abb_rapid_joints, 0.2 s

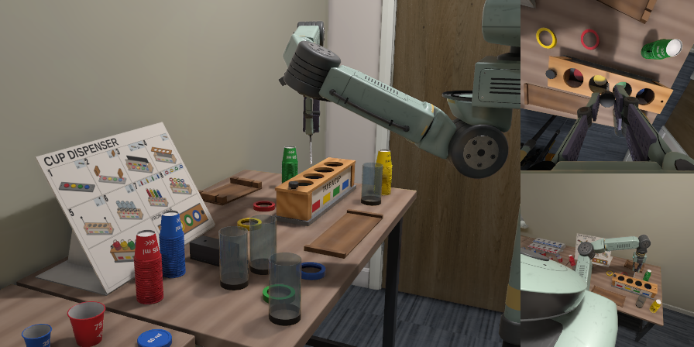R joints -23 114 81 93 64 98 -86, 667 -235 224, -2 1 -100, 22 -98 -1, 23. Torso joints 618. Base. Camera 125 1189 507, 42 -87 -26, -90 -44 -1
MoveAbsJ [-22.9,114.1,80.6,92.8,64.5,98.1,-86.2], vmax, fine, tool0;
g_MoveTo 23.3;
Set_torso [617.7];
Set_base [0.0,0.0,0.0];

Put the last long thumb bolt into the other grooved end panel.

MoveAbsJ [-13.2,114.5,83.2,87.2,64.6,97.6,-112.9], vmax, fine, tool0;
g_MoveTo 13.6;
Set_base [0.1,0.0,0.0];
